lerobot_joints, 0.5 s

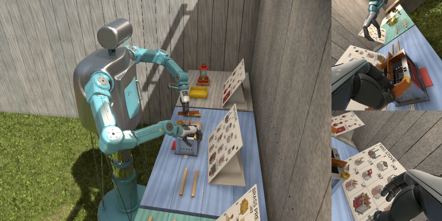R joints 49 57 -70 111 33 -30 36, 495 -171 203, 28 19 -94, 77 54 34, 32, tips 16 23 124, 24 71 125, 6 70 125. L joints 57 61 -78 114 79 -39 -19, 399 172 181, 4 -7 -100, -41 91 -8, 0, tips 15 -40 124, 25 -51 125, 7 -53 125. Torso joints 442. Base. Camera 613 -1352 1073, -19 85 -50, 98 20 -3
{"right_j1.pos": 49.3, "right_j2.pos": 56.7, "right_j3.pos": -69.9, "right_j4.pos": 111.1, "right_j5.pos": 33.0, "right_j6.pos": -30.0, "right_j7.pos": 35.7, "right_grip.pos": 34, "right_thumb_x.pos": 15.5, "right_thumb_y.pos": 23.2, "right_thumb_z.pos": 124.1, "right_index_x.pos": 24.3, "right_index_y.pos": 70.8, "right_index_z.pos": 125.4, "right_middle_x.pos": 6.4, "right_middle_y.pos": 70.2, "right_middle_z.pos": 125.4, "left_j1.pos": 57.3, "left_j2.pos": 60.9, "left_j3.pos": -77.9, "left_j4.pos": 114.1, "left_j5.pos": 79.2, "left_j6.pos": -39.3, "left_j7.pos": -18.7, "left_grip.pos": 0, "left_thumb_x.pos": 14.9, "left_thumb_y.pos": -39.9, "left_thumb_z.pos": 123.9, "left_index_x.pos": 24.6, "left_index_y.pos": -51.3, "left_index_z.pos": 125.4, "left_middle_x.pos": 6.7, "left_middle_y.pos": -53.5, "left_middle_z.pos": 124.6, "t1.pos": 441.7, "forward.pos": 0.0, "left.pos": 0.0, "turn_left.pos": 0.0}

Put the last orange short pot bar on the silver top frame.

{"right_j1.pos": 49.3, "right_j2.pos": 56.7, "right_j3.pos": -69.9, "right_j4.pos": 111.1, "right_j5.pos": 33.0, "right_j6.pos": -30.0, "right_j7.pos": 35.7, "right_grip.pos": 34, "right_thumb_x.pos": 15.8, "right_thumb_y.pos": 23.0, "right_thumb_z.pos": 124.4, "right_index_x.pos": 24.3, "right_index_y.pos": 70.8, "right_index_z.pos": 125.3, "right_middle_x.pos": 6.3, "right_middle_y.pos": 70.0, "right_middle_z.pos": 125.3, "left_j1.pos": 63.7, "left_j2.pos": 45.6, "left_j3.pos": -76.4, "left_j4.pos": 104.5, "left_j5.pos": 93.1, "left_j6.pos": -52.0, "left_j7.pos": -37.6, "left_grip.pos": 0, "left_thumb_x.pos": 17.4, "left_thumb_y.pos": -59.0, "left_thumb_z.pos": 115.9, "left_index_x.pos": 20.6, "left_index_y.pos": -40.9, "left_index_z.pos": 120.8, "left_middle_x.pos": 5.2, "left_middle_y.pos": -45.6, "left_middle_z.pos": 120.2, "t1.pos": 441.7, "forward.pos": 0.0, "left.pos": 0.0, "turn_left.pos": 0.0}
